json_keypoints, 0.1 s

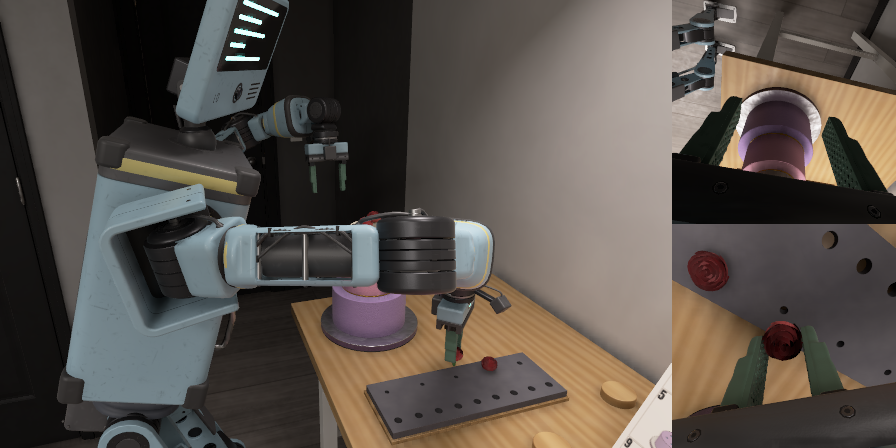R 512 -226 939, 0 0 -100, -70 -71 0, 30. L 403 287 1156, 0 -16 -99, 100 0 0, 70. Base. Camera 72 -913 1478, 27 91 -33, 96 -29 -1
{"right": {"points": [511.6, -226.3, 1059.3, 529.3, -208.7, 939.3, 494.5, -244.0, 939.3]}, "left": {"points": [403.0, 305.7, 1274.5, 447.9, 286.7, 1156.0, 357.9, 286.4, 1156.1]}, "base": [0.0, 0.0, 0.000]}

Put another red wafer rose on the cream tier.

{"right": {"points": [497.3, -203.7, 1095.5, 514.4, -186.8, 975.6, 480.7, -220.7, 975.5]}, "left": {"points": [403.0, 305.9, 1274.0, 447.8, 286.9, 1155.4, 357.8, 286.5, 1155.6]}, "base": [-0.1, 0.1, 0.000]}
